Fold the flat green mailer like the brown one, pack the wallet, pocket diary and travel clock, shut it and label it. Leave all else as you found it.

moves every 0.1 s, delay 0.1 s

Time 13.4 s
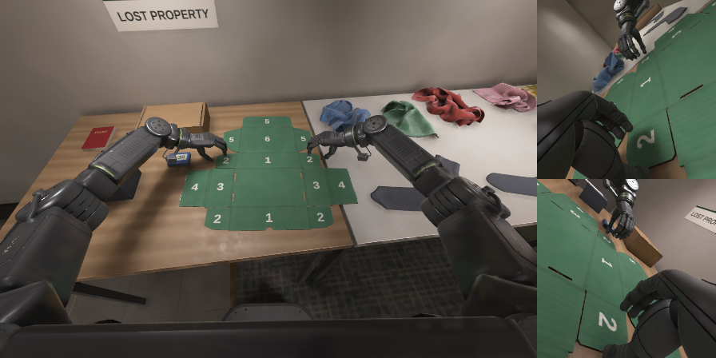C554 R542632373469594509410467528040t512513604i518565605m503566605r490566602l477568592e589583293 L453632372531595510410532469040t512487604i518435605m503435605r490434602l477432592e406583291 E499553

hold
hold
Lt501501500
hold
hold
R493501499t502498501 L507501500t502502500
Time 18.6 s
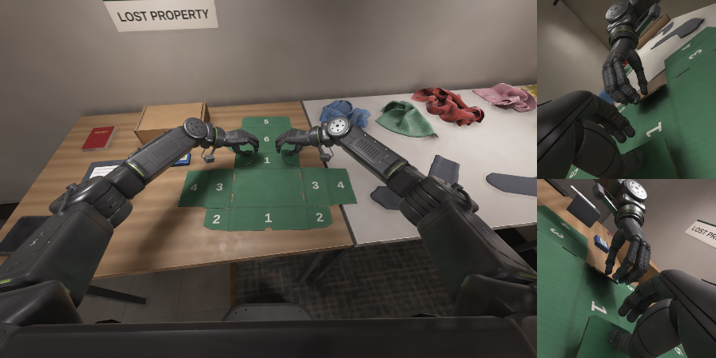C554 R512629372461592512413460527023t513523603i517559605m503560605r490561602l477562592e580587297 L483629372538592513413540470024t513477604i517441605m503440606r490439602l477437592e415585295 E499553

R499487498t500492501 L501487499t500509500
R504466498t500494501e513483504 L496466498
R507449499t501497500 L493449499
R508443499t501500500 L493443498t500501500
R505454498t501504499 L495454498t500496500
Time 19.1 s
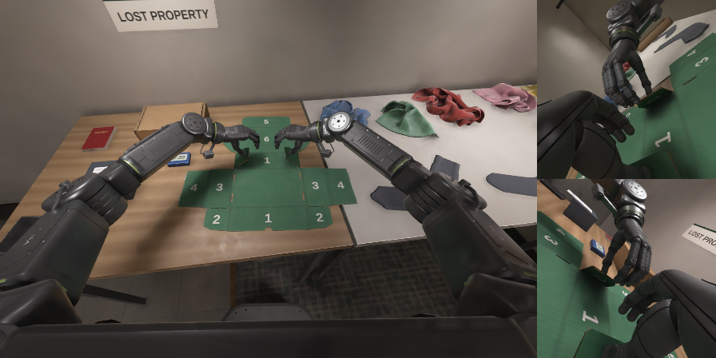C554 R512620372461591512413459527036t512512605i518560605m503560605r490561602l477562592e582584297 L483620372539591513414541470037t512488605i518439605m503439605r490439602l477437592e413583295 E499553

R505471495t500505499 L495471495t500494500
R513491478499499499500 L488491477500501501500
R524505457499497498500t500498500i500505500m500505500r500505500l500505500 L477504456499502502500t500501500i500496500m500496500r500496500l500496500e461499474
R533513440499496497500 L469512439499503503500t500503500i500495500m500495500r500495500l500495500e450500461
R537515431499496497500 L465516430499504503500e448498454
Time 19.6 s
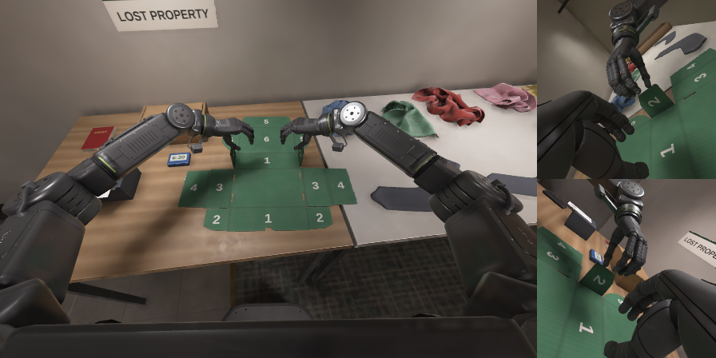C554 R517612365462592511412461526035t513515604i518563605m503563605r490563602l477565592e591580294 L478612364537592513413540471035t512484605i518437605m503437605r490437602l477435592e405578292 E499553

R538517429499496497500i500502500r500502500 L464518427499505503500
R539518429499495497500e547491449 L464519427498505503500
R539519429498495497500 L464519428498505503500
R539518430498495497500 L464518429498505503500
R536517434498496497500 L466517433498504503500
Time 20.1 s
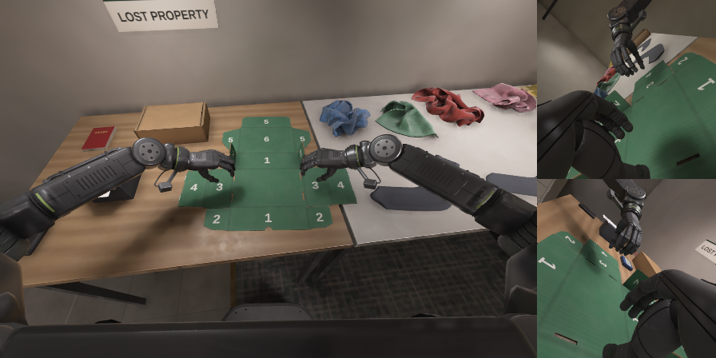C554 R533619338466594509409465521039t513513604i518566605m503565605r490566602l477567592e611578274 L464619337534593510410536475040t512486605i518435605m503434605r490434602l477432592e385577272 E499553

R531515442499496497500 L470515440498504503500
R521510460 L480511458
R512506478499498499500 L489506477
hold
hold
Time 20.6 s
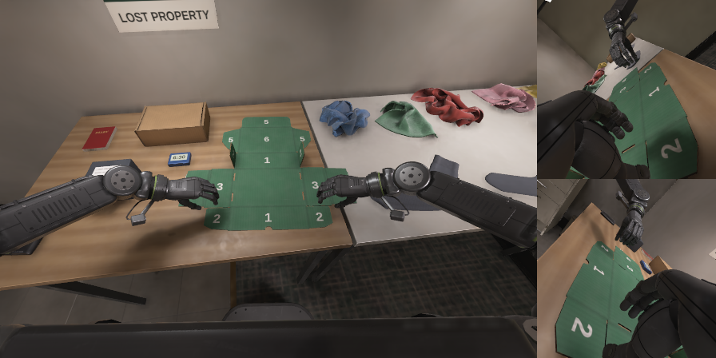C553 R542624321468595507407468518039t513513604i518566605m503565605r490566602l477567592e621572259 L455624319532594508408533478040t512486605i518435605m503434605r490434602l477432592e375571257 E499553

hold
R500499498
R500500498 L500501498
R500506499 L500507499
R500514499 L499514499
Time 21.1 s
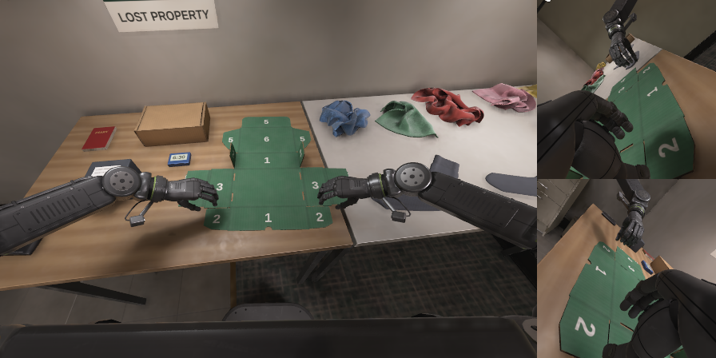C553 R543624320468595506407468518039t513513604i518566605m503565605r490566602l477567592e621572259 L454624319532595507408533479040t512486605i518435605m503434605r490434602l477432592e375571256 E499553

R499519499 L499519499
R499521499 L500520499
R499518499 L501517499
R497514499 L502514499
R493508499 L507508499e503503506
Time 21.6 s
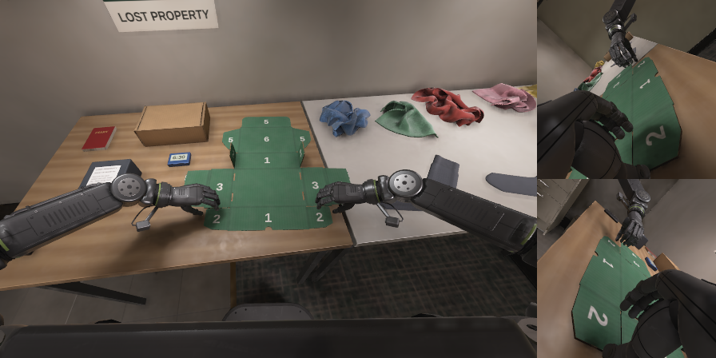C553 R542632320468595506407468518039t513513604i518566605m503565605r490566602l477567592e620575259 L454632318532595507408533479040t512486605i518435605m503434605r490434602l477432592e376574257 E499553

R488504499 L511504499
R489501499 L511501499
R493500499 L507500499
R496497499 L504496499
R497492499 L503492500t502497500
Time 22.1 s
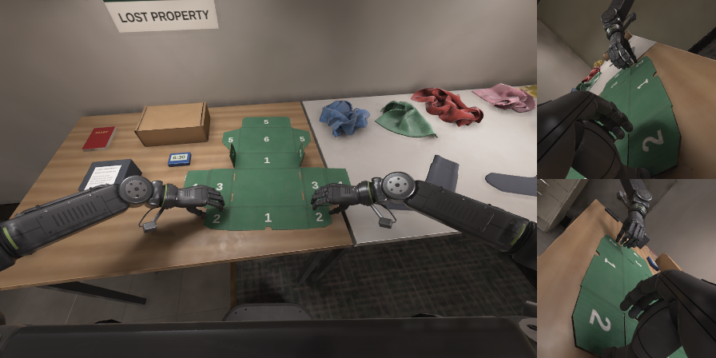C553 R539633320469595506407468518042t512510604i518566605m503565605r490566602l477567592e619577261 L457633319531595507408532479042t511489605i518435605m503434605r490434602l477432592e377575259 E499553

R496486499t501504500 L503486500
R495482499t501505500 L504482499t502496500
R493479498t501507500e502491504 L506480498t502494500
R491479499t502508500 L509479499t503493499
R488479499t502509500 L512479499t503492499
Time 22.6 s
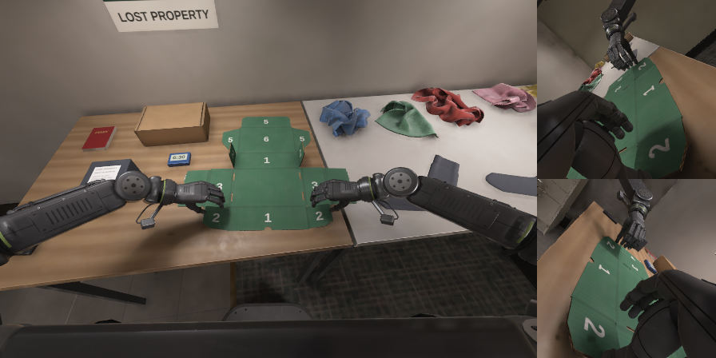C553 R538628320469595506407468518045t512508605i518566605m503565605r490566602l477567592e620575261 L458628319531595507408532479045t511492605i518435605m503434605r490434602l477432592e377573259 E499553

R487480499t503511499 L513480499t503490499
R493481499t503513499 L507481499t503488499
R502484499t503514499 L498484499t504487499
R512494499t503514499 L488493499t504488499
R520504499t501505500 L481504498t501496500
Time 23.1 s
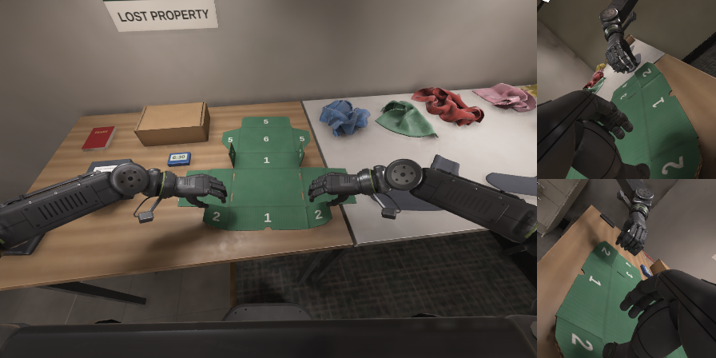C553 R535620320469595506407468518039t513514604i518566605m503565605r490566602l477567592e620572262 L461620319531595507408532479039t513486604i518435605m503434605r490434602l477432592e376571260 E499553

R523517499t499496500 L478517498t498504501
R521526499t498493500 L479526498t498506501
R514531500t499494500 L486532499
R506531500 L494532499
R500524499 L500524499
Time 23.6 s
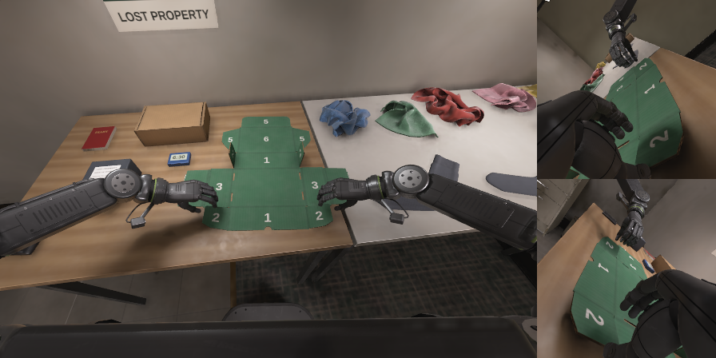C553 R543628320468595506407467518039t513514604i518566605m503565605r490566602l477567592e621572259 L454628318532594507408533479039t513486604i518435605m503434605r490434602l477432592e375572256 E499553

R495515499 L504515499
R489507499 L511506499
R484502499 L517501500e505503510
R485499499 L515499500
hold
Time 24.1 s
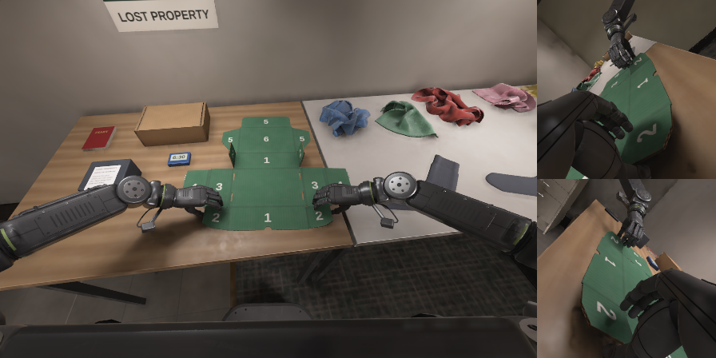C553 R540633320468595506407468518040t513513604i518566605m503565605r490566602l477567592e619576260 L457633319532595507408532479040t513487604i518435605m503434605r490434602l477432592e377575258 E499553

Rt500500501
hold
hold
Rt500501500 L501500499t499500500
R499499499 L501498499
R496490499 L504489499
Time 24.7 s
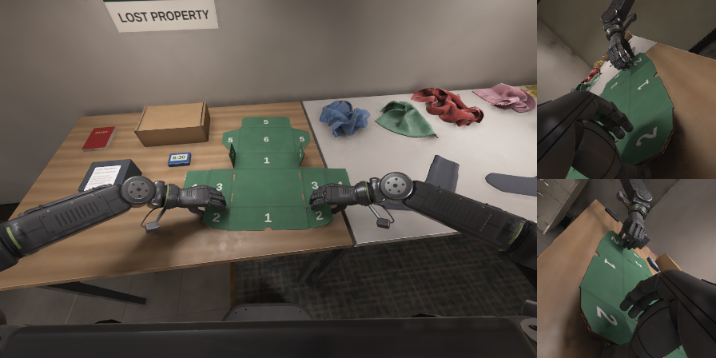C553 R538633320469595506407468518040t513512605i518566605m503565605r490566602l477567592e619577261 L458633319532595507408532479040t513487604i518435605m503434605r490434602l477432592e378575259 E499553

R492479499 L508479499
R485471499 L514471499
R479469498500500501500 L521469499501500499500
R472473498501500502500t500502500e496496514 L528474499501500498500t501499500
R467480498501500503500t500501500i500497500m500498500r500497500l500499500 L533481499501500497500t501499500i500503500m500503500r500503500l500503500
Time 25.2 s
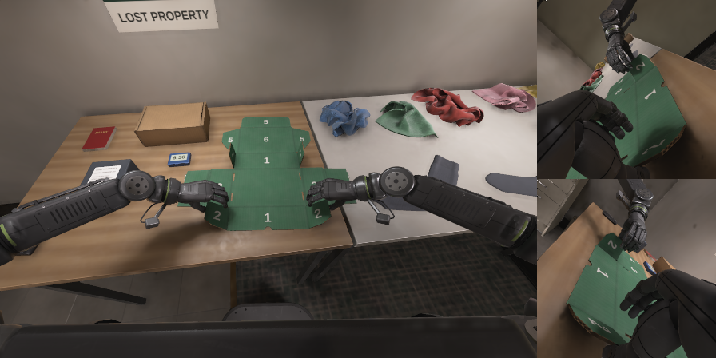C553 R534626320468595506407468518041t512512605i518566605m503565605r490566602l477567592e619575262 L462626319532595507408532479041t512488604i518435605m503434605r490434602l477432592e377573260 E499553

R463489498501500504500t501507499m500499500r500494500l500495500 L537489499501500496500t501488498i500506499m500503499r500506500l500506500
R461497498501500505500t502522495i499490498m500495499 L538497499501500495500t503472493i500514497m500507498e514511520
R462507497501500505500t504537488i499483496m500491498 L538506499501500495500t505459484i499520494m500510497
R465516497501500505500t504534486i499483496m500491498 L535516499501500495500t503471488i499514496m500507498
R471525497t499486504i501506502m500501501r500501500 L530524499t498519506i500491503m500498502r500499500l500499500
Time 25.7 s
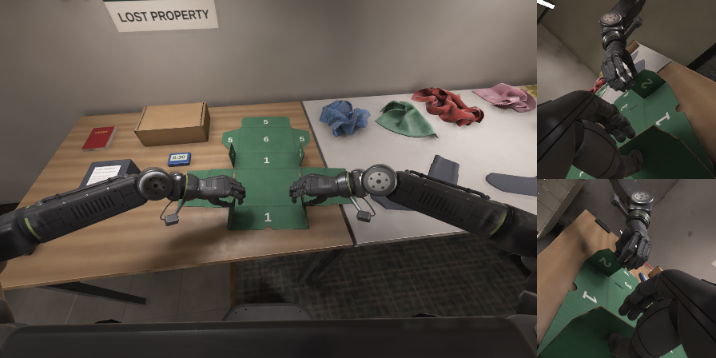C553 R520622320464593507409463518014t514531601i517555603m503560604r490560602l477563592e615578269 L476622319536593508410537479007t514464599i517449602m503442603r490439602l477438592e382576267 E499553

R477529498501500503500t497473509i501511503m500504502 L524529499501500497500r500499500
R485524498t497473508 L515523499t498526508
R492510499t499483502 L508511499t499515502
R499487499 L501488499t500509501m500499500
R504466499t500493500 L496466499t500506500
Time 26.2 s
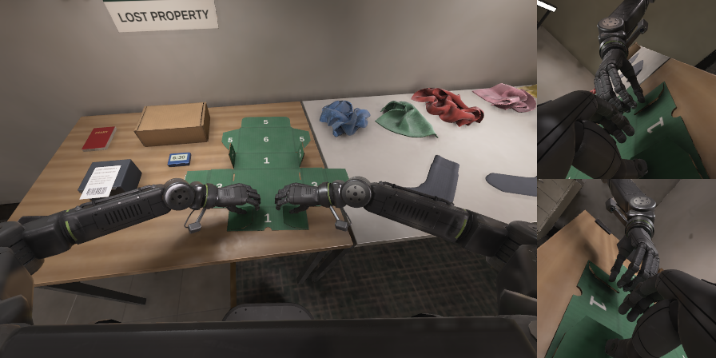C554 R511630319460591508410459518031t512517605i518560605m503560605r490561602l477562592e609585272 L485630319540591509411541479030t512482605i517440605m503440605r490439602l477437592e387584271 E499553

R507450499t500497500 L493449499
R507444499 L493444498t501500500
R505455499t500504500 L495455498t501497500
R506470501t500505500i500502500m500502500r500502500l500502500 L494470500i500498500m500498500r500498500l500499500
R523484511499500499500 L477484510500499501500t500497500
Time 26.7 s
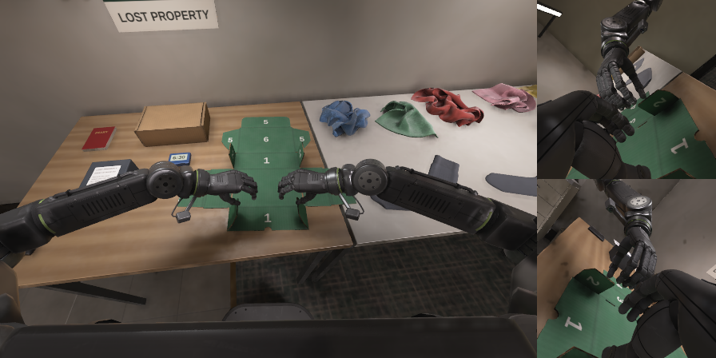C553 R513614319460591508410459518036t512511605i518561605m503560605r490561602l477562592e613578272 L483614319540591509411541479035t513487605i517440605m503439605r490439602l477437592e383576271 E499553

R543491523499501498500t500500499i500504500m500504500r500504500l500505500 L456491521499499502500t500500499i500496500m500497500r500497500l500497500
R559498531499502497500t500498500i500504500m500504500e513486486 L440498529499498503500t500502500i500496500m500497500r500497500l500496500e486486483
R566503535500502497500e511488487 L432503533499498503500m500497500
R568509537500502497500i500501500r500501500 L430510534500498503500
R569515537500502497500 L430515535500498503500r500499500
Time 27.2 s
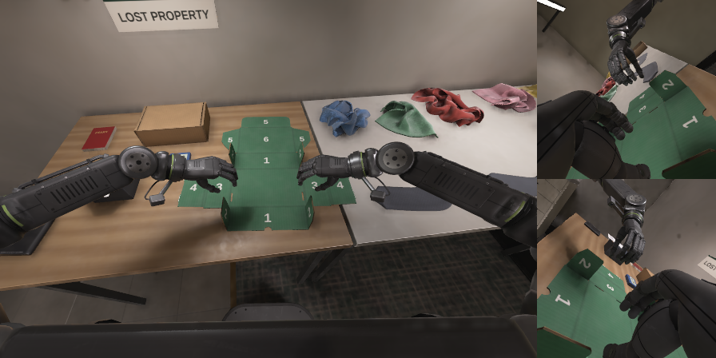C553 R529610328463593508410462519039t512513605i518565605m503565605r489565602l476567592e617573268 L467610327537592509410538477039t513487605i517435605m503435605r490435602l477433592e379571266 E499553

R568522536499502497500 L431522534499498503500
R566527535499502496500 L433527532499498504500
R560530531 L439530529
R551529527500502497500 L448529525500498503500
R534521517 L465522516
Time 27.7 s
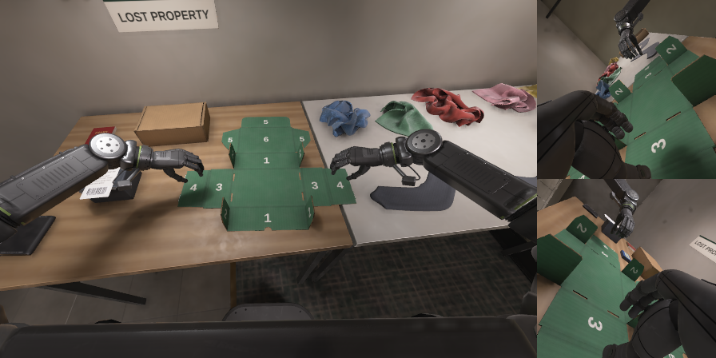C554 R556619342466594508409466522040t512513605i518566605m503566605r489566602l476567592e617575268 L440619340534594509410535475040t513487605i517435605m503434605r489434602l477432592e379573265 E499553

R518513509500501498500 L481512508500499502500
hold
hold
R501500499
hold
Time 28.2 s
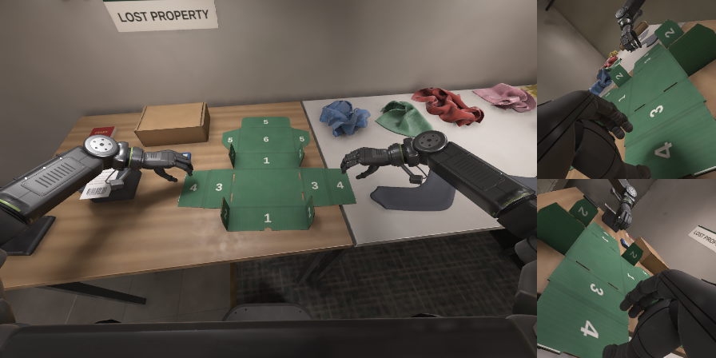C554 R565624347468594508408467523040t512513605i518566605m503566605r489566602l476567592e615577270 L431624345532594509409533474040t513487605i517435605m503434605r490434602l477432592e381575266 E499553

R500501499 L500501499
R499507498 L499507498
R498513498e498502502 L499513498
R498518497 L498519497
R498520498 L499520497e504507504
R498518498 L500518498e504505503
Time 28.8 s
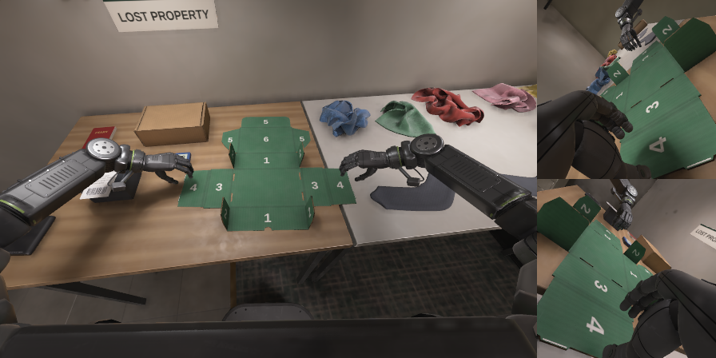C554 R564628347468595508408467523040t512513605i518566605m503566605r489566602l476567592e614578270 L431628344532594509409533474040t513487605i517435605m503434605r490434602l477432592e381577266 E499553

R497514498 L501514498
R492509498 L507508499
R488504499 L512504499
R489501499 L511501499
R492500499
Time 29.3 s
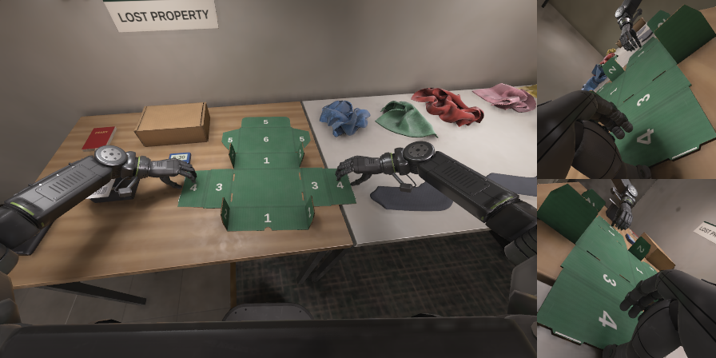C553 R563633347468595508408467523040t512513605i518566605m503566605r489566602l476567592e613580271 L431633344531594509409533474040t513487605i517435605m503434605r489434602l477432592e382578267 E499553

R495496499t502502500 L504495500
R496490499 L504489500
R496482499t503504499 L505482500t501497499
R494476499t502505499 L507476499t501496499
R490474498t502507499 L510474498t502494499
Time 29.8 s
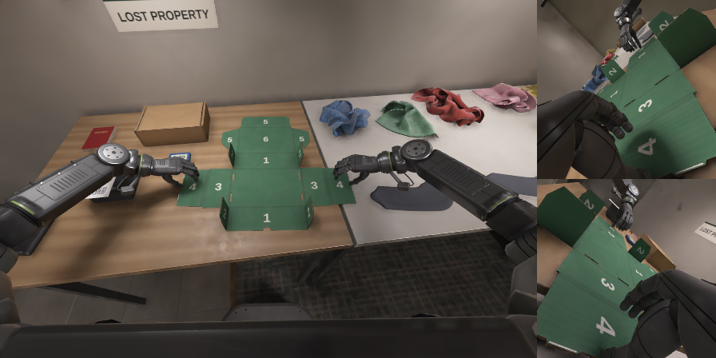C554 R560631346469595508408468523044t512509605i518566605m503566605r489566602l476567592e613579270 L434630344531595509409532474044t512491605i517435605m503434605r490434602l477432592e382577267 E499553

R486474498 L513474499t502492500
R482475499t503510500 L518475499t503490500
R480476499t504512500 L520477500t504487500
R486478499t504515500 L514479499t504484499
R496481499t505517499 L503481499t505483499
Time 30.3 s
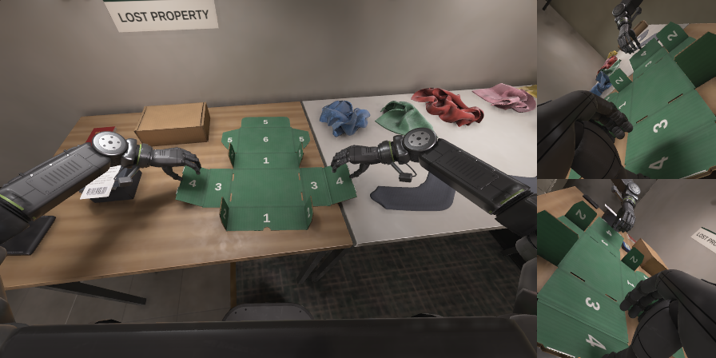C553 R556621346469595508408468523048t511505604i518566605m503566605r489566602l476567592e615576271 L439621344531595509409532474049t510495604i517435605m503434605r489434602l477432592e381574267 E499553

R509491499t504516499 L491491499t504483499
R521502499t500502500 L480502499t501497500
R529522499t498494501 L471522498t498505501e499503496
R532538499t498493501 L468538498t498507501
R523544500t498495500 L477543499t498505501
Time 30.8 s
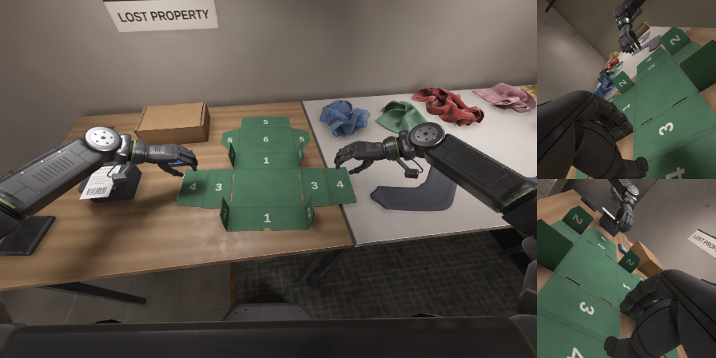C554 R558618346469595508408468523033t515520604i518566605m503566605r489566602l476567592e615575270 L437618344531595509409533474033t515480604i517435605m503434605r490434602l477432592e380573266 E499553

R511540499e492514505 L488540499t499503500
R502528499 L498528499
R497516499 L503516498
R490506498 L511506499
R484502498 L516501499
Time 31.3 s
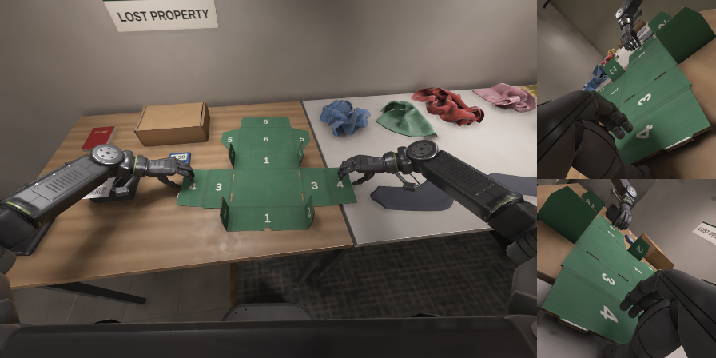C554 R564632346468594508408467523040t512513604i518566605m503566605r489566602l476567592e613579270 L430632344532594509409533474040t512487604i517435605m503434605r489434602l477432592e382578267 E499553

R485500499 L515500499
hold
Rt501501500 L505500500
R498500499 Lt501499500
hold
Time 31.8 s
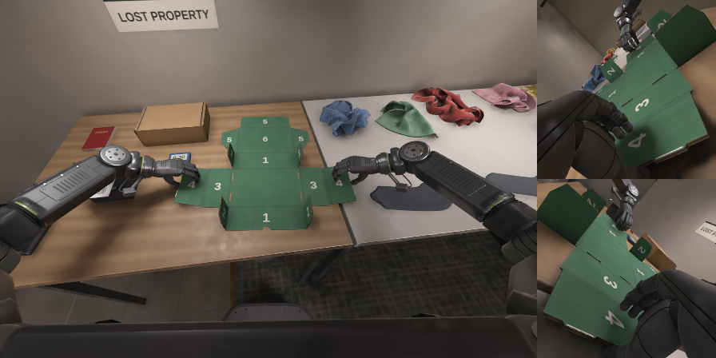C553 R560633347469595508408468523041t512512604i518566605m503566605r489566602l476567592e613580271 L434633344531595509409532474041t512488604i517435605m503434605r490434602l477432592e383579268 E499553

Rt502502501 Lt501498500
R498499499 L502499499
R492495499 L508495499
R486489499 L514489500
R484479499 L516479500t502497500
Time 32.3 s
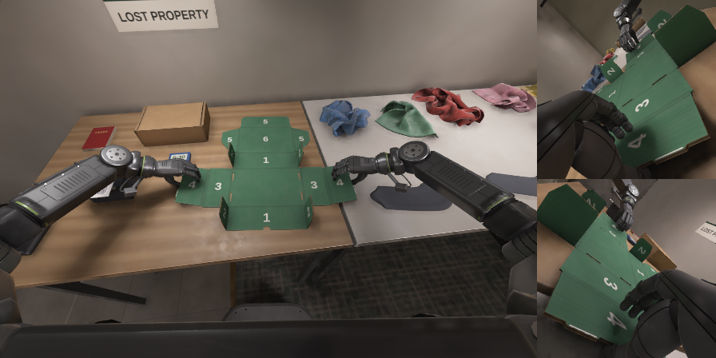C553 R559633346469595508408468523041t512512605i518566605m503566605r489566602l476567592e613580271 L435633344531595509409532474041t512488604i517435605m503434605r489434602l477432592e383579268 E499553

R484470499t502504500 L516470499
R481458499 L518459499t502496501
R475450498t501505499 L524450499e496481506
R466446498t501505499 L533446500t500497500e499482510
R458447498500500501500 L542447500500500499500e503484515
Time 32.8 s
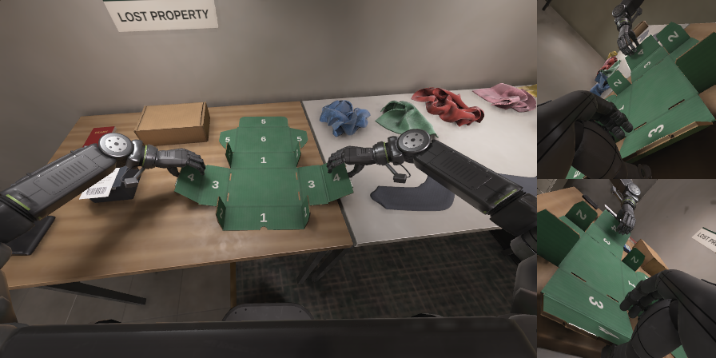C554 R552620346469595508408468523041t513512605i518566605m503566605r489566602l476567592e614576272 L442620344531595509409532474040t514486605i517435605m503434605r490434602l477432592e381574268 E499553

R449453498501500502500 L551454499500500498500e508489520
R442461497501500503500t500503500e487492523 L558461499501500497500t500498500e512493524
R436472497501500503500e482497527 L563472499501500497500e517498527
R433482497501500503500t500502500e477501529 L567481500501500497500e522502530
R432494497501500504500e472507530 L569494500501500496500e527506532
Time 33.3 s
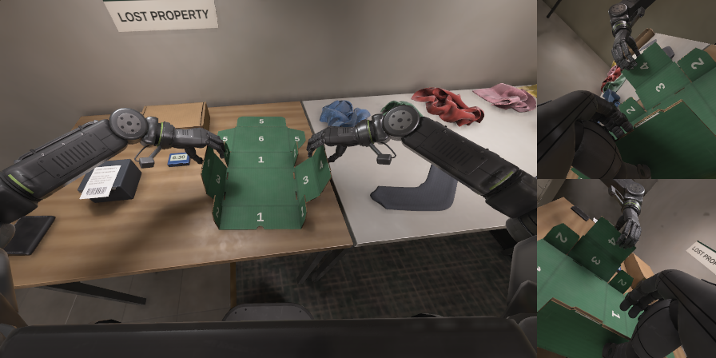C554 R532603346467594509409466523039t513514604i518566605m503566605r489566602l476568592e611572279 L462603345533594509410534474040t513487605i517435605m503434605r489434602l477432592e384570276 E499553

R435504497t500501500e470510528 L566504500
R453507497e477509520 L548507499501500497500t500499499
R473503497t499500500e487505511 L526503498
R493487498e498496504 L506487498
R506471498e504489501 L494470498
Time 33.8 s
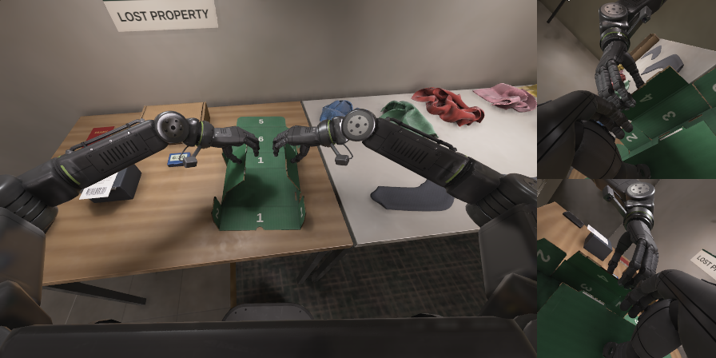C554 R510603345464593509410463523038t513515604i518566605m503566605r489566602l476568592e602574288 L484603345536593510411537474039t513486604i517435605m503434605r490434602l477432592e393572285 E499553

R512457499t500499500e507483500 L488456498
R514452499e508479500 L486452498t500500501
R511461499 L489461499t500501500
R504476499t500497500i500503500m500502500r500503500l500503500 L492476496500501501500t500498500i500503500m500503500r500503500l500503500
R491504498498503495500t500494500i500506500m500506500r500506500l501504500 L489494483501508503500t500494500m500502500r500504500l500504500
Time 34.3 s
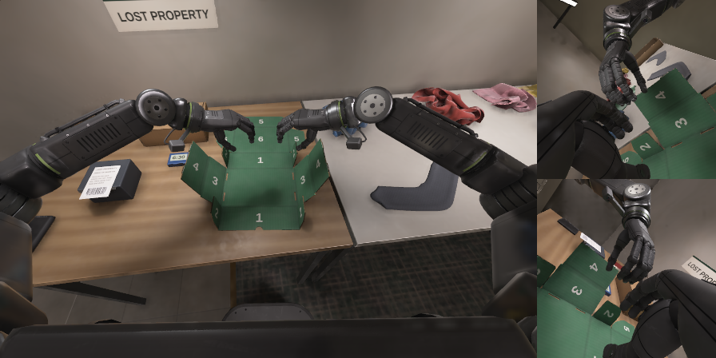C554 R513589345464593509410463523039t512513604i518566605m503566605r489566602l476568592e604568288 L481589345537592510411538474039t513486604i517435605m503434605r490434602l477432592e390566285 E499553

R478528497496507488500t500497500i500502500m500502500r500503500l500502500 L483508468501514507500t501480496i500510498m500505499
R468545496495510483500t500494500i500506500m500506500r500506500l501503500 L479524458502517512500t500498500i500502500m500501500
R464552496495511481500t500491500i500508500m500508500r500509500l500506499 L478536455503517515500t500504500m500501500
R463554496494512481500i500508500m500508500r500508500 L480544455503514517500t499509502
R465552496494512482500l500505498 L482547457503510516500
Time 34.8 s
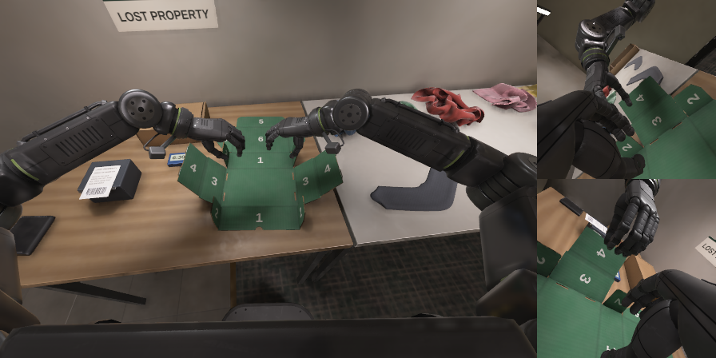C554 R506599345479598507408478532055t512506604i518574605m503573605r489574603l477574592e598567294 L475592334528596508405529489027t513478604i517440605m503438605r490438602l476436592e386565280 E499553

R470545497495510485500 L484545462502506514500
R477535497496508488500 L486540467501503510500
R485522498 L491527477501502507500
R493512498
L499505494
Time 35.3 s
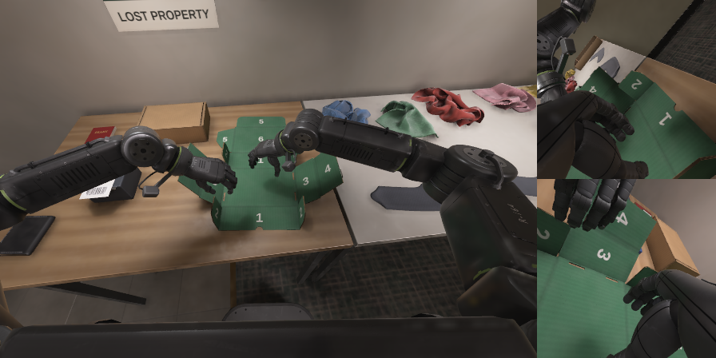C554 R496616344499600501410499545065t512501604i518578605m503578605r489579602l477576591e585571302 L468609320512599509401512499032t512483605i517439605m503438605r490438602l476436592e382567272 E499553

hold
R501500499500500500500
hold
R499502499 L499499499
R493515500 L490499500
R487530500 L481500501
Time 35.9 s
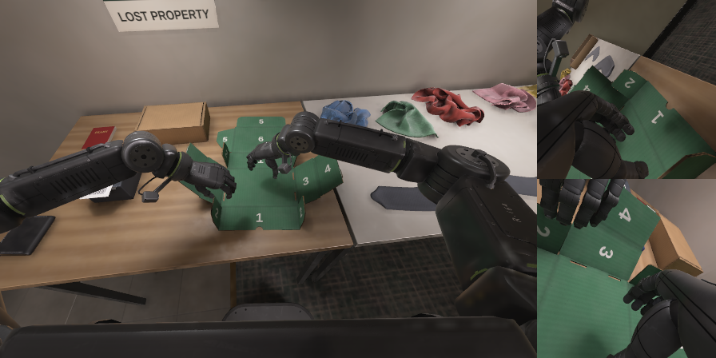C554 R495617344500600500411500545065t512500604i518578605m503578605r489579602l477576591e584571302 L467611319510599509401510499032t512483605i517439605m503438605r490438602l476436592e381567271 E499553

R483541500e480518502 L481503501e492495489
R484544500500501500500 L486508499e495497492
R489538500 L493518497e499503496
R495531499 L498527495e500507497
R499523499 L500529494
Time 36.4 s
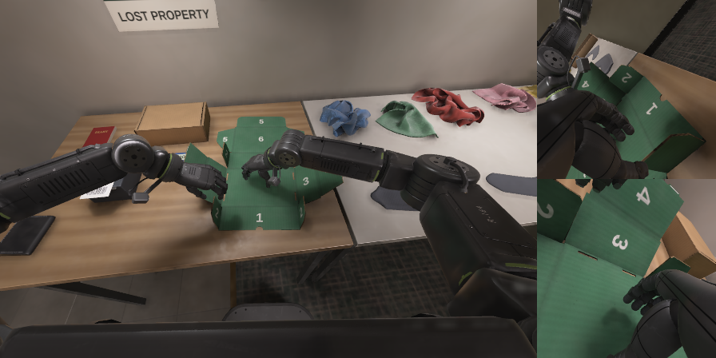C554 R490630344500600500411500546065t512500604i518578605m503578605r489579602l477576591e577578303 L461612319511599509401511499032t512483605i517439605m503438605r490438602l476436592e379566268 E499553

R500517499 L501526494
R501514498 L501518496
Rt501501500
Rm501502501
Ri500501500m501503501 Lt500496500i500503500m500503500r500503500l500503500
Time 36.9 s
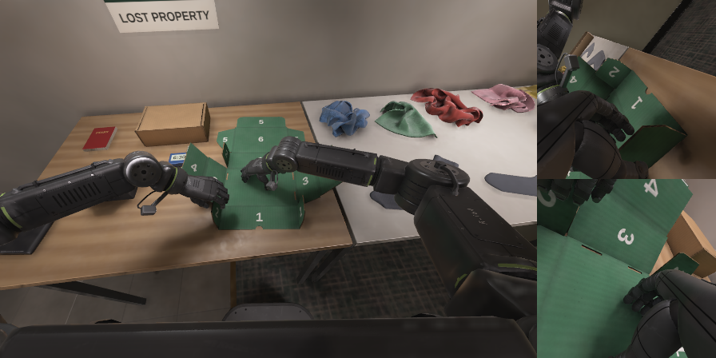C553 R488635345500600501411499546065t511499604i517577605m503576604r489579602l477576591e576580304 L461623318510599509401510499032t512483605i517439605m503438605r490438602l476436592e379569268 E499553

Rt502502501 L500500501t500494500i500505500m500505500r500505500l500505500
Rm501504502 Lt500494500i500505500m500505500r500505500l500505500
Ri500502500 Lt500494500i500505500m500505500r500505500l500505500
Rt503502501m501505502 Lt500495500i500505500m500505500r500505500l501505500
Rt503503501 Lt500495500i500505500m500505500r500505500l501506500
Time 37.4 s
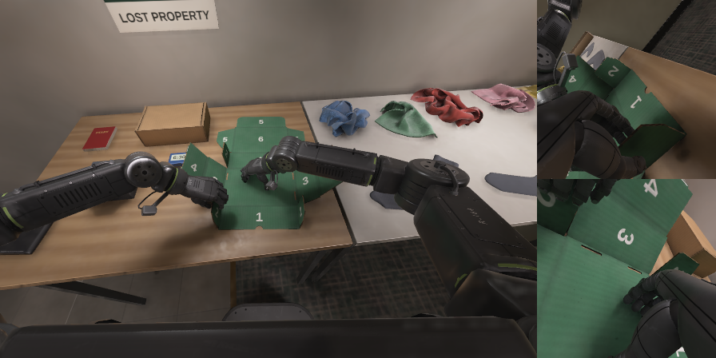C553 R488635346500600501411499546065t512499604i518577605m503576604r489579602l477577591e575580304 L461623318510599509401510499021t512477605i517444605m503443605r490443602l476441592e379569268 E499553

Rm502506502 Lt500495500i500506500m500505500r500505500l500505500
Lt500495500i500506500m500505500r500506500l500505500
Rm501507502 Lt500495500i500506500m500505500r500506500l500505500
Rt503504501i500499500 Lt500494500i500506500m500505500r500506500l500505500
Rm501508502 Lt500494500i500506500m500505500r500506500l500505500
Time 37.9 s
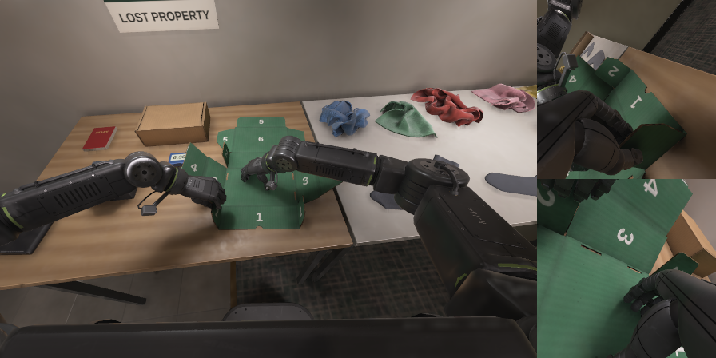C553 R488635346500600501411499546066t512499605i518579605m504576605r489579602l477577591e575580304 L461623318510599509401510499004t513469605i517453606m503451605r489452602l477450592e379569268 E499553

Lt500499499i500502499m500505500l500504500
R502515498t503504500m501509502 Lt501492497i500505498m500501499r500502499l500506500
Lt502480492i500508497m500502498r500503499
Rm501509502 Lt504470486i499512495m500503497r501503499
Rt503505500m501510502 Lt504470485i499512494m500505497r501503499
